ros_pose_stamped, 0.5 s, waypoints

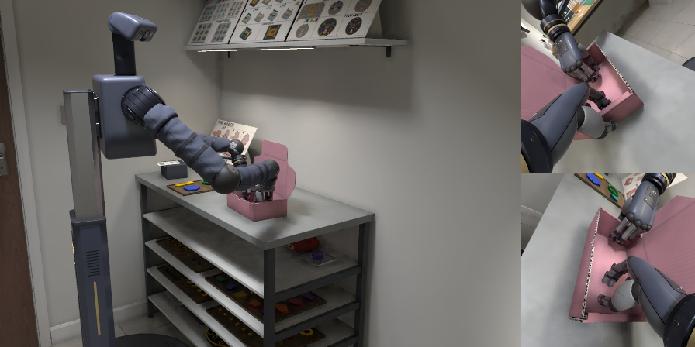R 523 -77 868, 1 0 -100, 22 98 0, 23, tips 16 26 125, 23 64 126, 6 64 125, -10 40 66, -21 39 59. L 514 85 883, 2 3 -100, -5 100 3, 13, tips 16 -29 124, 22 -57 123, 6 -59 122, -11 -47 61, -22 -42 51. Base. Camera -214 -1734 1457, 40 89 -23, 91 -41 0
right_pose: {position: {x: 0.5230, y: -0.0771, z: 0.8683}, orientation: {x: 0.111, y: 0.994, z: 0.000, w: 0.004}}
right_gripper: {position: 0.0227}
right_thumb: {thumb_x: 0.0161, thumb_y: 0.0263, thumb_z: 0.1252}
right_index: {index_x: 0.0234, index_y: 0.0640, index_z: 0.1256}
right_middle: {middle_x: 0.0061, middle_y: 0.0640, middle_z: 0.1249}
right_ring: {ring_x: -0.0097, ring_y: 0.0402, ring_z: 0.0661}
right_little: {little_x: -0.0212, little_y: 0.0390, little_z: 0.0594}
left_pose: {position: {x: 0.5140, y: 0.0849, z: 0.8830}, orientation: {x: -0.024, y: 1.000, z: 0.015, w: 0.008}}
left_gripper: {position: 0.0135}
left_thumb: {thumb_x: 0.0156, thumb_y: -0.0293, thumb_z: 0.1240}
left_index: {index_x: 0.0221, index_y: -0.0568, index_z: 0.1227}
left_middle: {middle_x: 0.0058, middle_y: -0.0588, middle_z: 0.1220}
left_ring: {ring_x: -0.0110, ring_y: -0.0473, ring_z: 0.0613}
left_little: {little_x: -0.0218, little_y: -0.0417, little_z: 0.0512}
base: {forward: 0.0000, left: 0.0000, turn_left: 0.000}

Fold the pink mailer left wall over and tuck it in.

right_pose: {position: {x: 0.5168, y: -0.0833, z: 0.8550}, orientation: {x: 0.111, y: 0.994, z: 0.001, w: -0.001}}
right_gripper: {position: 0.0231}
right_thumb: {thumb_x: 0.0159, thumb_y: 0.0256, thumb_z: 0.1251}
right_index: {index_x: 0.0234, index_y: 0.0641, index_z: 0.1256}
right_middle: {middle_x: 0.0060, middle_y: 0.0642, middle_z: 0.1250}
right_ring: {ring_x: -0.0098, ring_y: 0.0404, ring_z: 0.0652}
right_little: {little_x: -0.0209, little_y: 0.0390, little_z: 0.0594}
left_pose: {position: {x: 0.5155, y: 0.0910, z: 0.8692}, orientation: {x: -0.044, y: 0.999, z: -0.019, w: -0.003}}
left_gripper: {position: 0.0000}
left_thumb: {thumb_x: 0.0167, thumb_y: -0.0463, thumb_z: 0.1186}
left_index: {index_x: 0.0221, index_y: -0.0563, index_z: 0.1233}
left_middle: {middle_x: 0.0058, middle_y: -0.0589, middle_z: 0.1220}
left_ring: {ring_x: -0.0108, ring_y: -0.0459, ring_z: 0.0602}
left_little: {little_x: -0.0216, little_y: -0.0415, little_z: 0.0516}
